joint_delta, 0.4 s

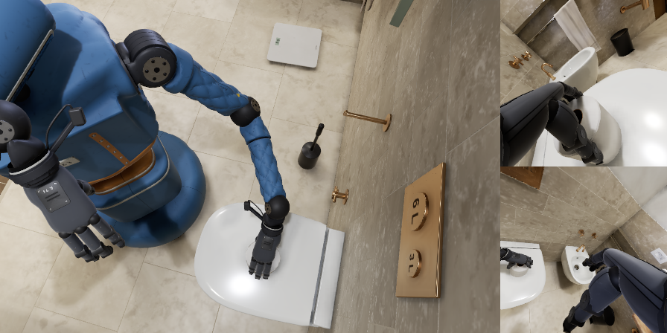R joints 136 9 -74 114 -91 107 -76, 431 28 590, 0 0 -100, 100 0 0, 96, tips 17 -13 122, 29 106 123, 6 107 125, -18 107 121. L joints 33 38 -28 80 70 -46 -43, 593 280 82, 8 -8 -99, -70 71 -11, 96, tips 16 11 122, 29 -103 124, 6 -107 123, -18 -105 121. Torso joints 149. Camera 681 200 1168, -32 18 -93, 50 86 -1

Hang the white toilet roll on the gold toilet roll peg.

L500511502521494489521479t501479503i499521504m500514502r501509500
